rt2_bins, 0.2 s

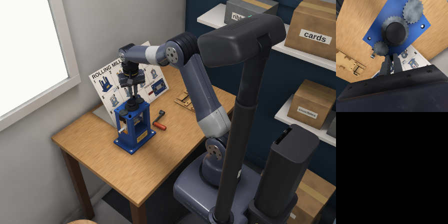R 583 -16 228, -1 0 -100, 44 90 0, 11. Base. Camera -315 681 1171, 51 -52 -68, -72 -69 0

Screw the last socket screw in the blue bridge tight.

0 128 128 128 128 128 43 255 128 128 128
